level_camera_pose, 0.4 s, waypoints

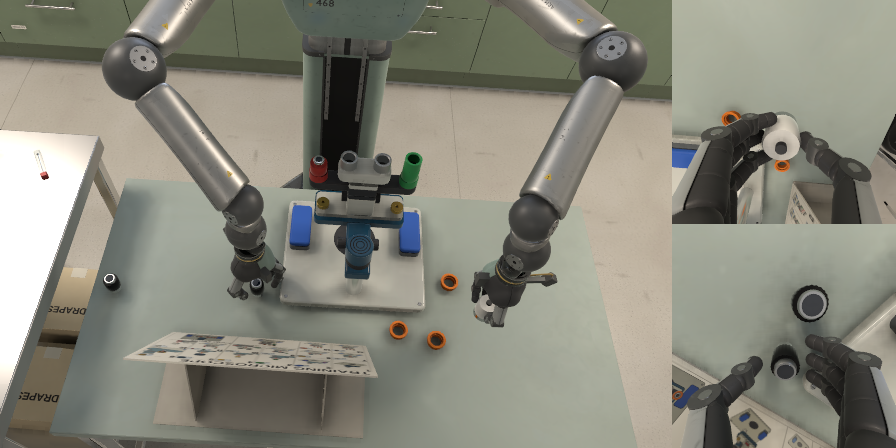R -123 1138 565, 1 100 0, 74 -1 68, 49, tips 0 -34 145, 23 33 147, 0 33 147, -23 33 147. L 360 1040 480, 0 100 1, -3 1 -100, 35, tips 0 25 145, 23 -17 145, 0 -28 147, -23 -17 145. Base. Camera 1182, 4 84 54, 100 -5 0
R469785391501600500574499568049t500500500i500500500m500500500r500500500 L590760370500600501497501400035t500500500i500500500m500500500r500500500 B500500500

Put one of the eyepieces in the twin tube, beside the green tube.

R469785391501600500574499568030t500511500i500489500m500489500r500489500 L590760370500600500498500400021t500486496i500501500m500518494r500502499 B501500500
